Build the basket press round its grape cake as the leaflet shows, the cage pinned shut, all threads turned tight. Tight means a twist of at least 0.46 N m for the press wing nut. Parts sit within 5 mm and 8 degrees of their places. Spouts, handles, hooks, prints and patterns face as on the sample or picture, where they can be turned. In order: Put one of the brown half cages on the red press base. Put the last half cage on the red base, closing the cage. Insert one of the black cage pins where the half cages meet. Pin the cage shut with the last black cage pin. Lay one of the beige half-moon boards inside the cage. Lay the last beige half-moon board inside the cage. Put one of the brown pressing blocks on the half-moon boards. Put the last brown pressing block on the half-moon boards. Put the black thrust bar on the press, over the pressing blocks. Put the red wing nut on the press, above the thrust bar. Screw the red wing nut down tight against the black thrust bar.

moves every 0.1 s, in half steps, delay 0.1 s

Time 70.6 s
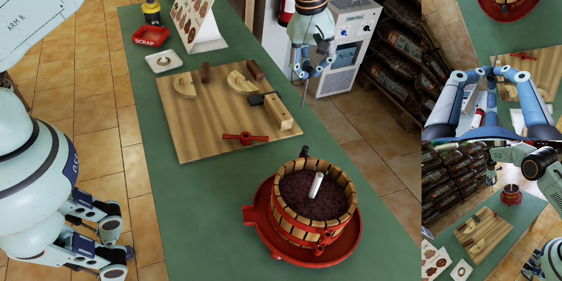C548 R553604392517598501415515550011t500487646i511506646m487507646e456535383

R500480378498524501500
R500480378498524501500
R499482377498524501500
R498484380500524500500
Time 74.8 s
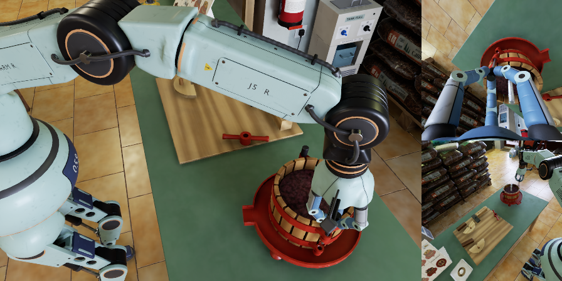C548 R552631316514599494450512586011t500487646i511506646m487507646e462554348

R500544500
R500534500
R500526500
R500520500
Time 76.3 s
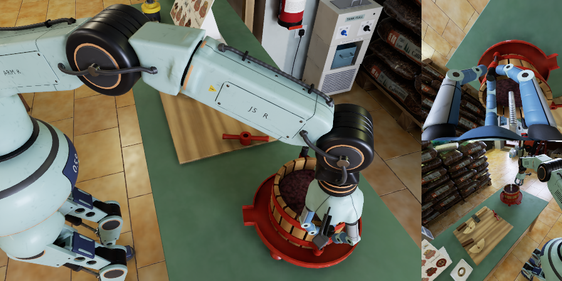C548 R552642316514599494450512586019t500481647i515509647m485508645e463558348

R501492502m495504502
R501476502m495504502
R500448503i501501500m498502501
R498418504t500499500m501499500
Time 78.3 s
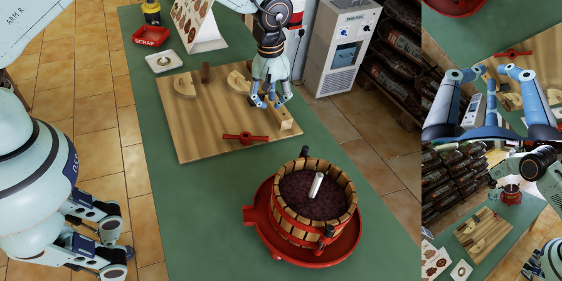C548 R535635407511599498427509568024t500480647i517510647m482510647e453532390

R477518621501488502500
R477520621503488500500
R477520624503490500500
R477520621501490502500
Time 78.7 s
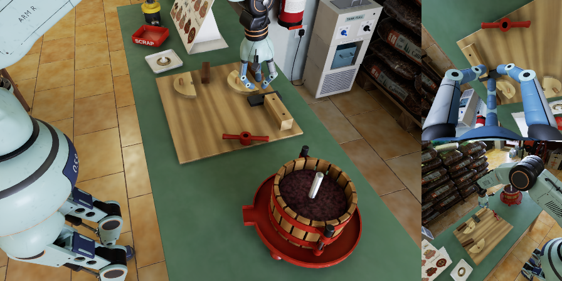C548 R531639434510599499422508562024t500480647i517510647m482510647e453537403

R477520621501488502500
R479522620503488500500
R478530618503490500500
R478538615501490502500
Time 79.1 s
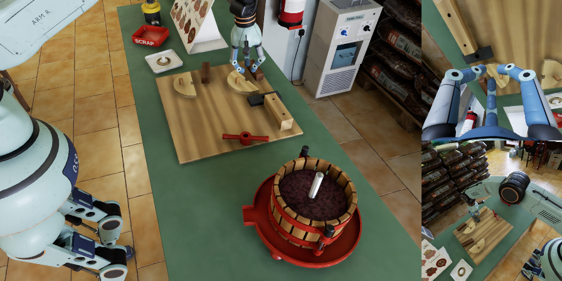C548 R526644461509600501417507555024t500480647i517510647m482510647e452546417

R480552607501490502500
R482568590503492500500
R488568561502494499500
R497552527
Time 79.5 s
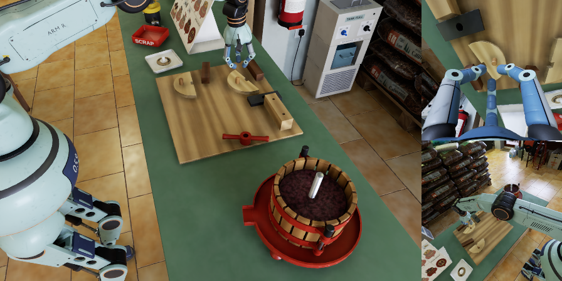C548 R522656482508600502413506549024t500480647i517510647m482510647e451565429

R500532507
R501514502
hold
hold
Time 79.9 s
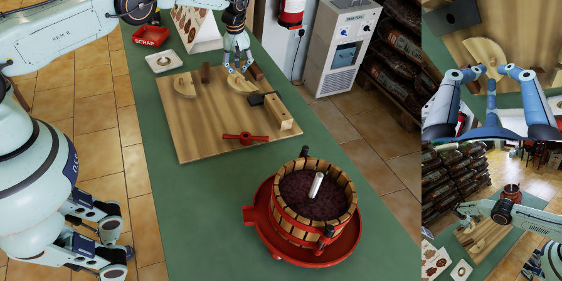C548 R522662484509600502413507549024t500480647i517510647m482510647e451574432

hold
hold
R500512497t500495500i505503500m496502500
R500526497501498502500
R502540499
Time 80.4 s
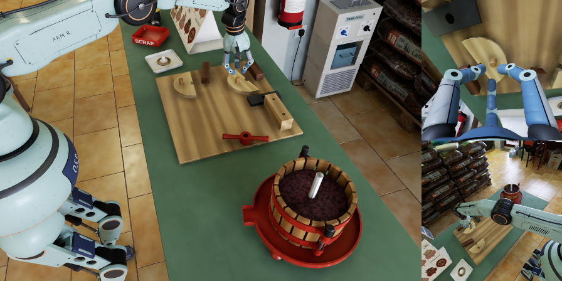C548 R522664484509600502413506549028t500478647i519511647m481511647e451574431

R502544499t500498500i502501500
R500540500
R500530500
R500518500
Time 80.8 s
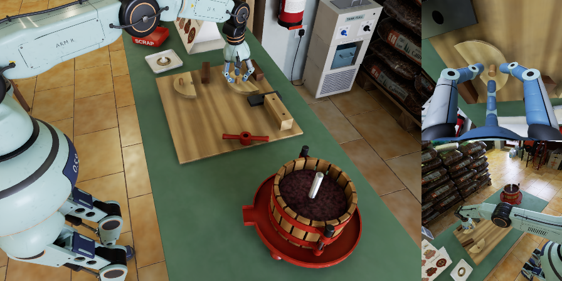C548 R522672484508600502413506548034t500475647i521513647m478512647e452581432

hold
hold
hold
Rt500505500i496497500m505497500
hold
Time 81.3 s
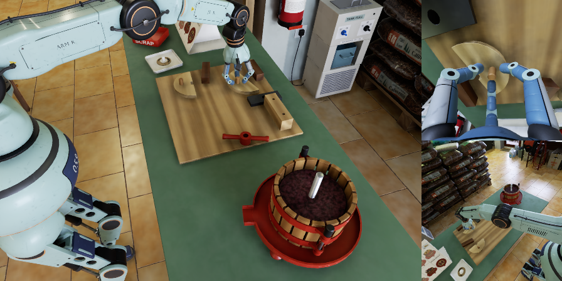C548 R522674484508600503413506548034t500475647i521513647m478512647e452584432

Rt500505500i496497500m505497500
Rt500505500i495497500m505497500
Rt500505500i495498500m505497500
Rt500505500i495498500m505497500
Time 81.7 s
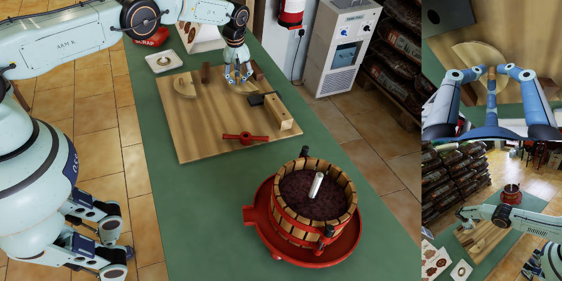C548 R522674484508600503413506548020t500482647i516509647m485509647e452584432

Rt500505500i495497500m505497500
Rt500505500i495497500m506497499
Rt500501500i498499499m503499499
Rt500513493i483490489m518490488
Rt500524484i470483475m531482474
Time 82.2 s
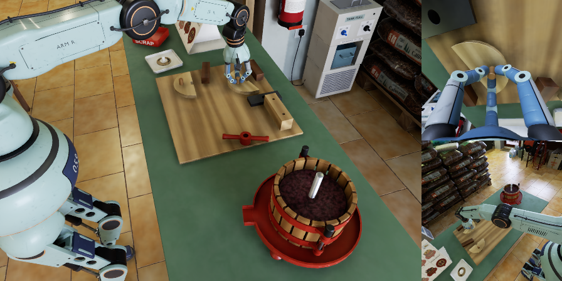C548 R522674484508600503413506548013t500486647i513507648m488507648e452583432

Rt500531477i463479464m538478463
Rm537479464
Rt500529479i464479466
hold
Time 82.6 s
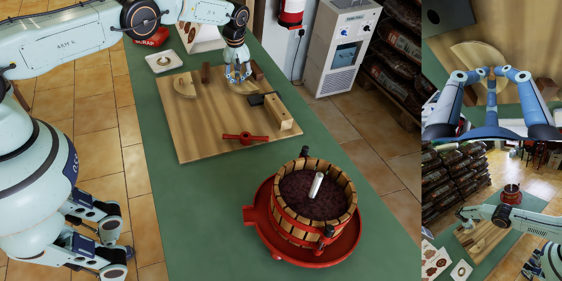C548 R522674484508600503413506548009t500488645i511507646m490506646e452584432

hold
R500484500
R499462498
R500432490
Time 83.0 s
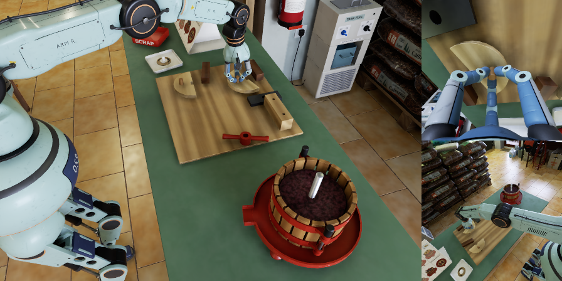C548 R522672484508600503413506548009t500488645i511507646m490507646e452582432

R502412476500502500500
R508416440500508500500
R510434406500510500500
R511448387498512501500
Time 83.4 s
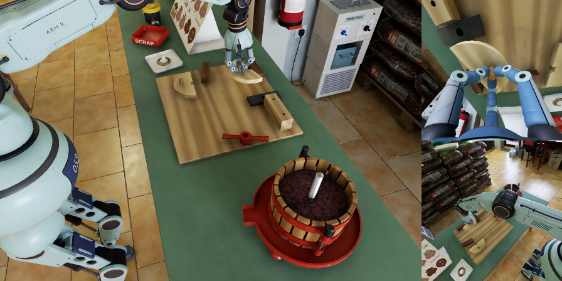C548 R523655474509600503414506551009t500488645i511507646m490507646e452563428

R512454384498512501500
R512458384498512501500
R511458383498514501500
R511458383498514501500
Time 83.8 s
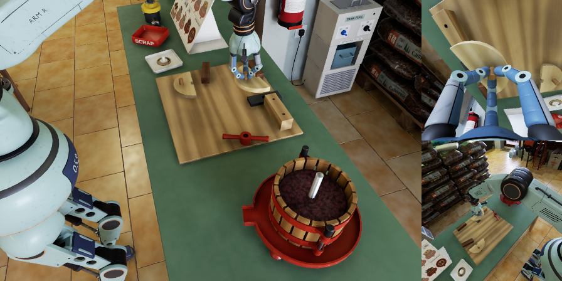C548 R525645449508600502419506559009t500488645i511507646m490506646e452544414

R513458383498512501500
R513458383498512501500
R513456383498512501500
R512456384500514500500
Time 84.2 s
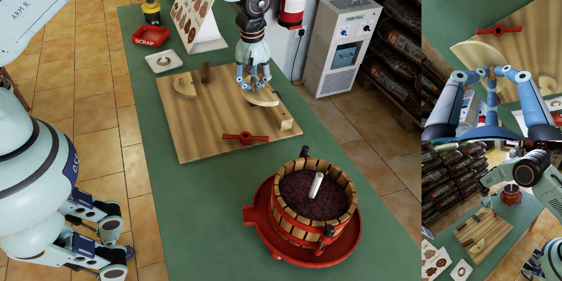C548 R528636423508600501426506567009t500488645i511507646m490506646e451532401

R512458384500514500500
R511458383497512500500
R512458382497512500500
R512458384498512501500
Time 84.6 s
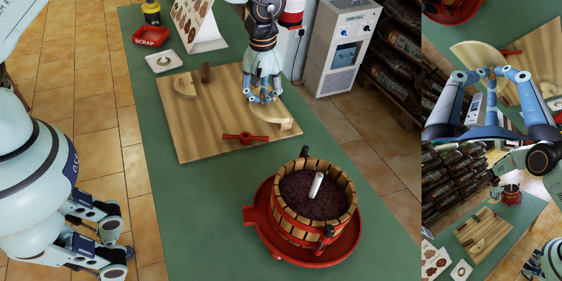C548 R530627398509600500432506573009t500488645i511507646m490506646e448525388

R512458384498512501500
R513456383497514500500
R512456382499514498500
R512458382500512500500
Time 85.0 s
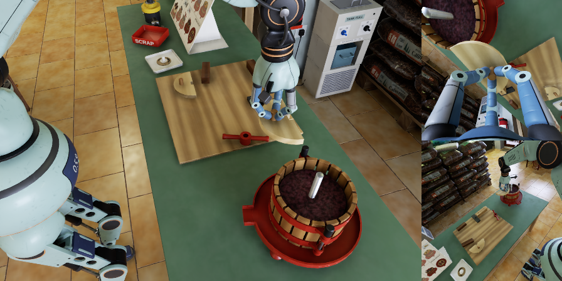C548 R532617373508600498440506580009t500488645i511507646m490506646e447522377

R512464384498512501500
R511492387497512500500
R512528402499512498500
R509568434
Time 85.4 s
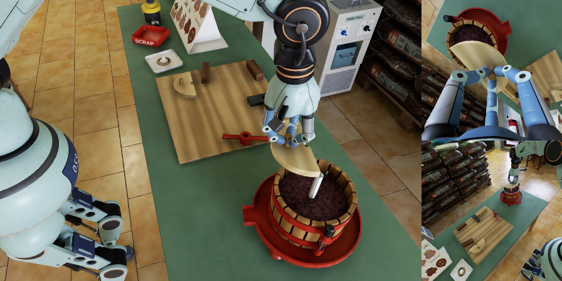C548 R534613348508600497447506585009t500488645i511507646m490506646e448523366

R504592472
R501580494
R498552501
R498524501
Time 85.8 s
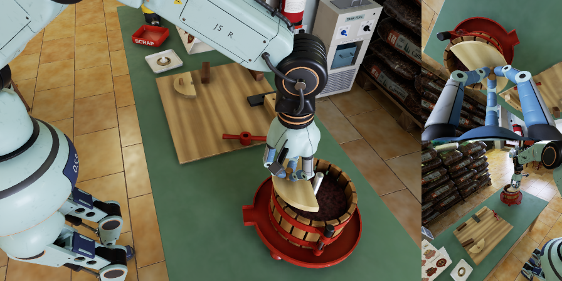C548 R535630342508600497449506586009t500488645i511507646m490506646e453530361

hold
hold
hold
Rt500528480m536477464
hold
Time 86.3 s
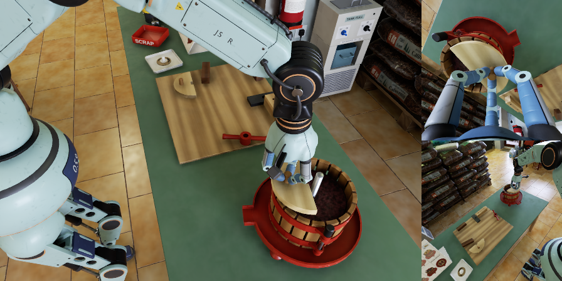C548 R535631342508600497449507586009t500488645i511507646m490506646e453531361

hold
R512502499501502502500
R522506499505502504500
R527512500505502504500
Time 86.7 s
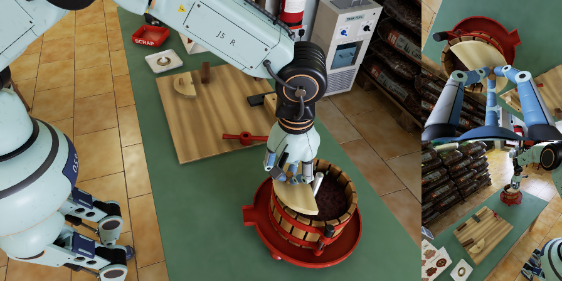C548 R537632342507600498450506586009t500488645i511507646m489506646e454532361

R524518499505502504500
R513524501
R504530499
R502528499
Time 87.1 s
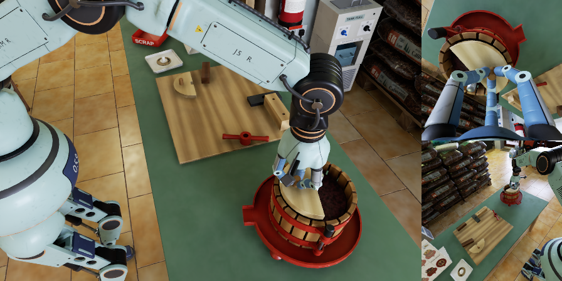C548 R541636342505600501450502587009t500488645i511507646m489506646e459540360

R500528500
R500524500
R501518502
R500510500
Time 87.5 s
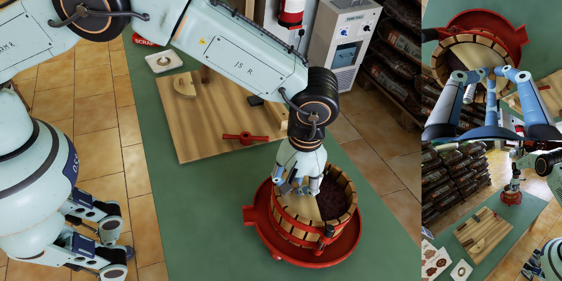C548 R541642342505600501450502587009t500488645i511507646m489506646e460543359

hold
R500500500
hold
hold
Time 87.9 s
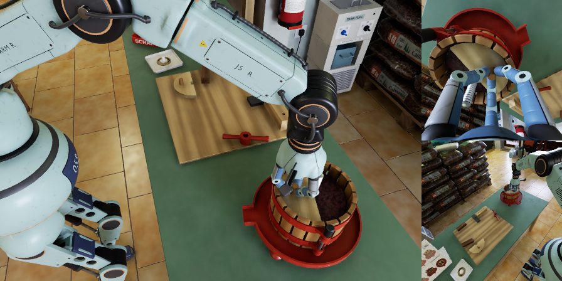C548 R541643342505600501450502587009t500488645i511507646m489506646e460544359

Ri465478466m537479464
Rt500515491i480487486m522488485
Rt500501500i499500500m500499500
Rt500498500i501501500m498501500
Rt500497500i503502500m496502500
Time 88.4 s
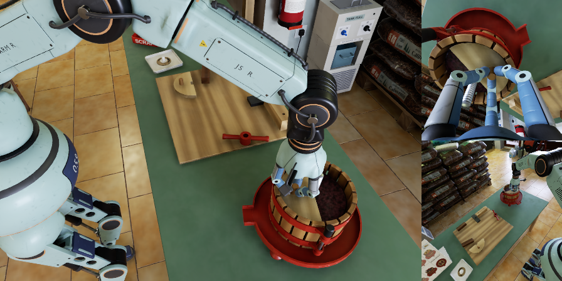C548 R541643342505600501450502587010t500487646i512507646m489506647e460544359

Rt500495499i504502499m495503499
Rt500494500i505502500m495503500
Rt500496500i503501500m497502500
Rt500498501
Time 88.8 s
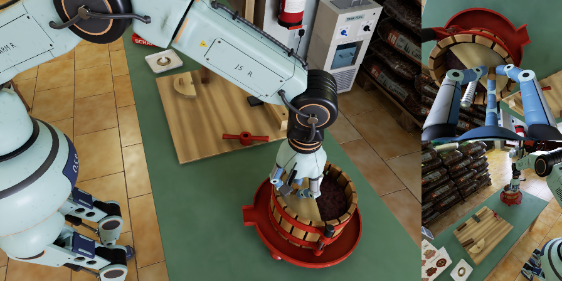C548 R541643342505600501450502587021t500482646i516509646m484509646e460544359

R500492500
R500478500
R496454505
R492432516
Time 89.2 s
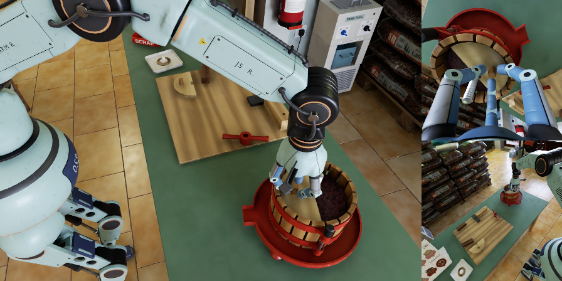C548 R541641342505600501450502587024t500480646i517510646m483510646e460543359

R478438541501502502500
R461472578501506502500
R449504602500508503500
R445518608500508503500
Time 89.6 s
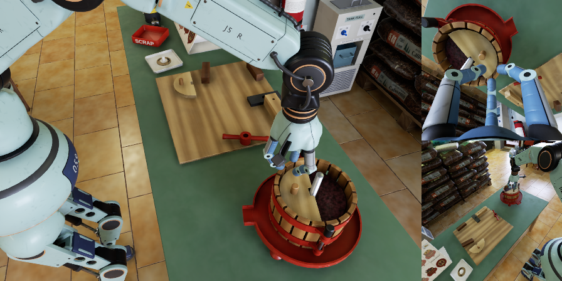C548 R536630351505600501452502588024t500480646i517510646m483510646e455532365

R447522606501506502500
R446524605501506502500
R446524605501508502500
R447526606501508502500
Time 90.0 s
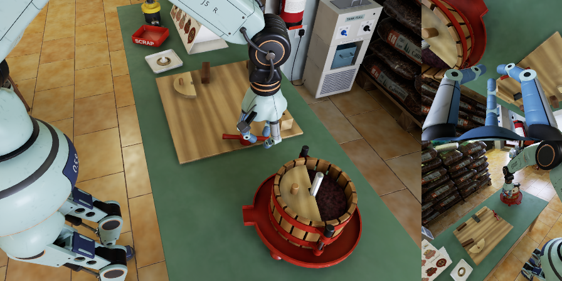C548 R524635374504600500457502590024t500480646i517510646m483510646e449524376

R447526604501506502500
R446526605501506502500
R447526606501508502500
R445526608501508502500
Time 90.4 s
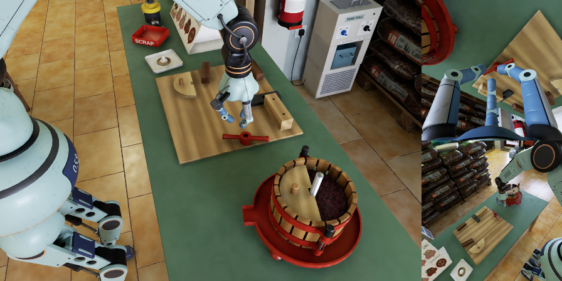C548 R513640397504600500462501592024t500480646i517510646m483510646e445521387

R445526608502506503500
R447526604501506502500
R446526605501508502500
R446526605501508502500
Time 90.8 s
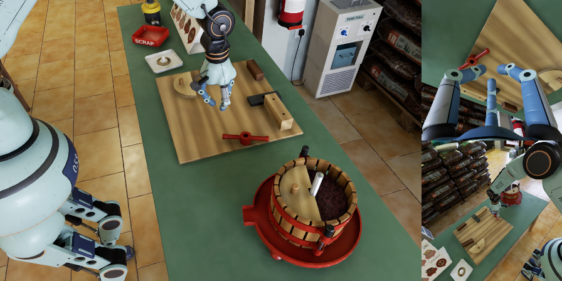C548 R501646421503600500467501594024t500480646i517510646m483510646e442521399

R446526605501506502500
R447526606501506502500
R447524606501506502500
R446526605502506503500
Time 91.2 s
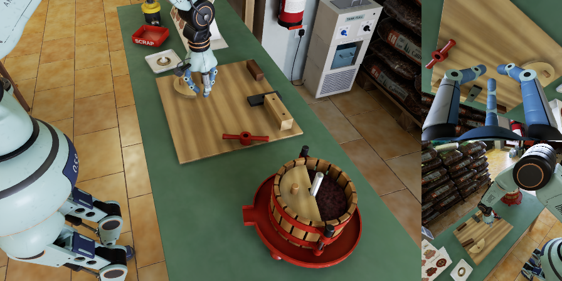C548 R489652444502600500472501596024t500480646i517510646m483510646e439525412

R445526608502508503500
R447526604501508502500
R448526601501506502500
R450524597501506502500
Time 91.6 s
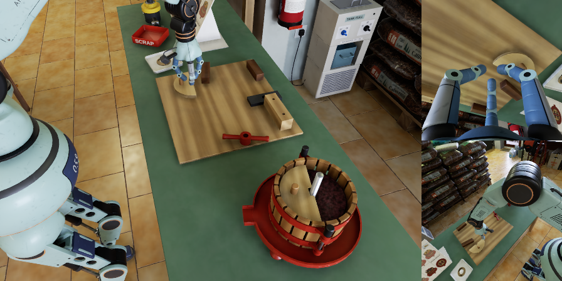C548 R478657467501600500478501597024t500480646i517510646m483510646e435531425

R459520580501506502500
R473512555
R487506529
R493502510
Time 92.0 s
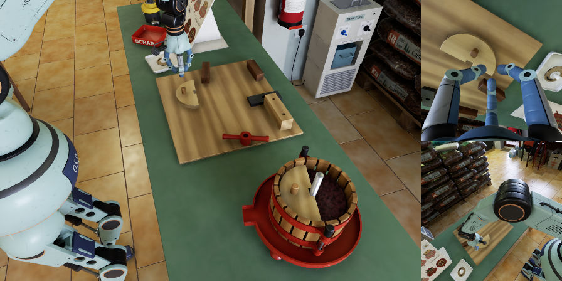C548 R469662484500600500481500598024t500480646i517510646m483510646e432538435

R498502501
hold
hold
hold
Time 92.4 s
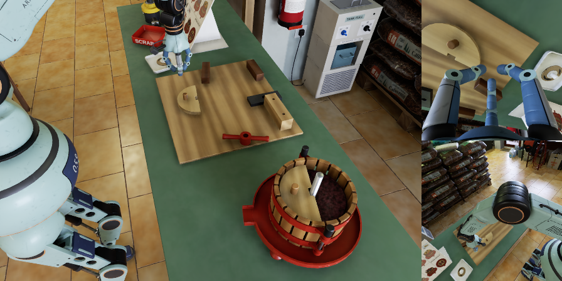C548 R468662486500600500481500598024t500480646i517510646m483510646e431538436

R501498494500494500500t500495500i505503500m496503500
R503498488500484500500
R505500476500468500500m496502500
R508500467500454500500
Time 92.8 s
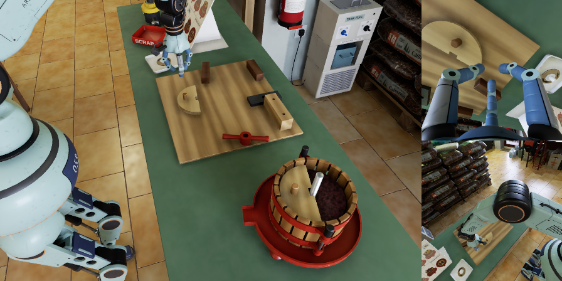C548 R469662484500600500473500596032t500476647i521512646m480512646e431538435

R509498461500444500500
R509496458499440498500
R508498457499438498500
R509498458500438500500
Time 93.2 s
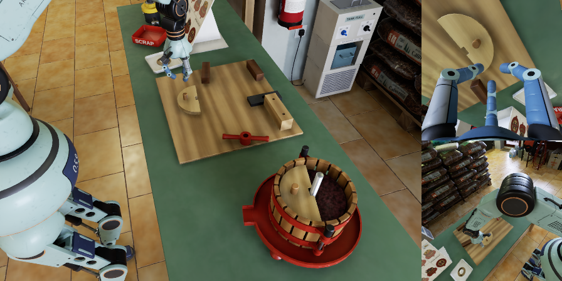C548 R471662475500600500436500577034t500475646i522513646m478512647e433535431

R509498461500442500500
R508498464500446500500
R505498474500462500500
R503498483499476498500
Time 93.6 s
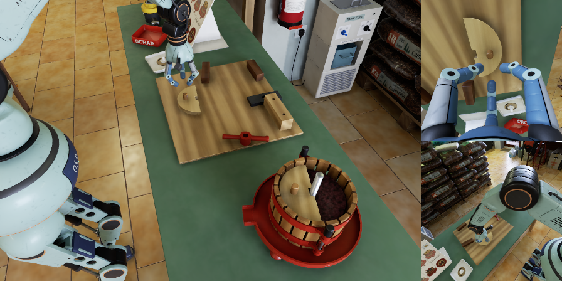C548 R472661467500600501410499544034t500475646i522513646m478512647e434532427

R501500492499488498500
hold
hold
hold
hold
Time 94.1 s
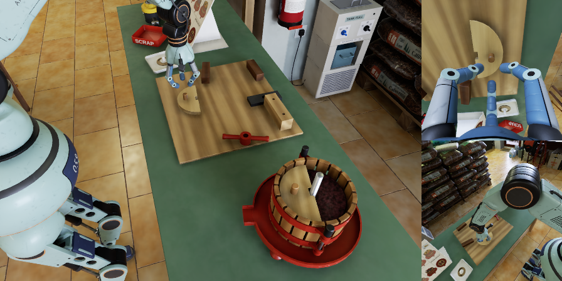C548 R472661466500600500407500537034t500475646i522513646m478512647e434531425

R503512490
R506524481498500501500
R505538484
R502548493
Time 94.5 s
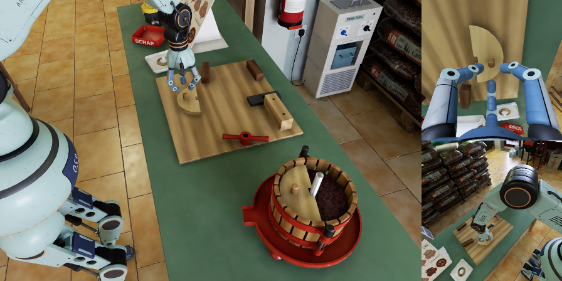C548 R473665463500600500407500537034t500475646i522513646m478512647e436532425

R500546500
R500536500
R500520500
hold
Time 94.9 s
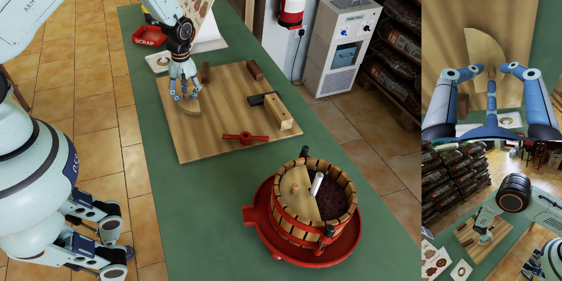C548 R473673463500600499407500537034t500475646i522513646m478512647e439538428

hold
Rt500505500i496498500m504498500
hold
Rt500505500m504498500
Rt500505500i496498500m504497500
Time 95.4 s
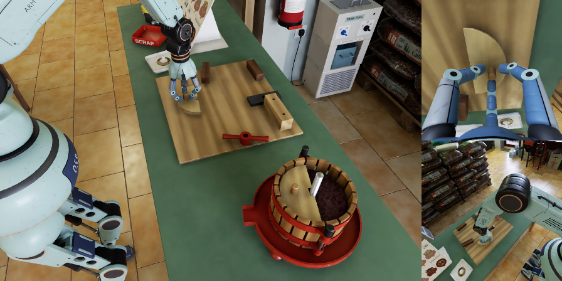C548 R473674463500600500407500537027t500479647i519511646m481511647e439539428

Rt500505500m504497500
Rt500505500i496498500m504497500
Rt500505500i496498500m505498500
Rt500505500i496498500m505498500
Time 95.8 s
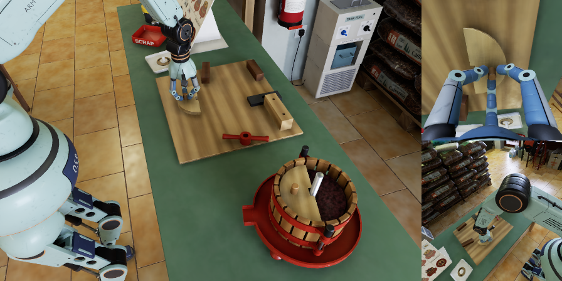C548 R473674463500600500407500537017t500485647i516509646m485508647e439539428

Rt500505500i496498500m505498500
Rt500500499i499499500m500500499
Rt500512493i485491491m516490490
Rt500523485i472483478m529482476
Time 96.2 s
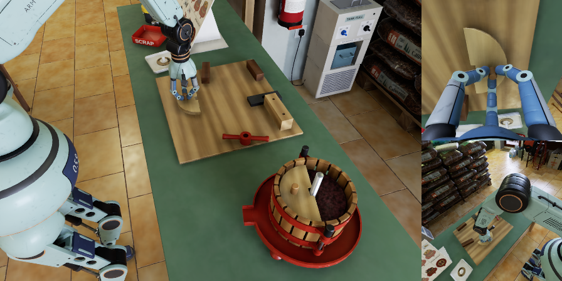C548 R473674463500600500407500537013t500487647i514508647m487508647e439539428

Rt500527482i468481472m533480471
R500500500t500522487i473485480m527484479
hold
hold
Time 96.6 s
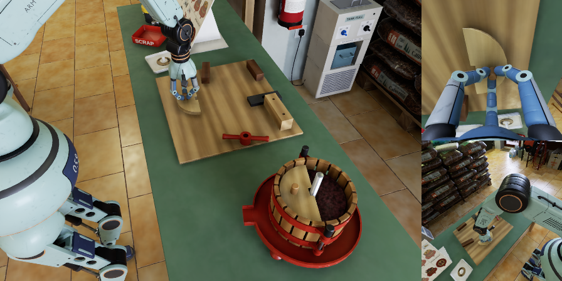C548 R473674463500600500407500537009t500489646i512507645m489506646e439539428

R500482500
R502464499500502500500
R513446491500514500500
R526436481501530502500t500523485i472484478m529483477
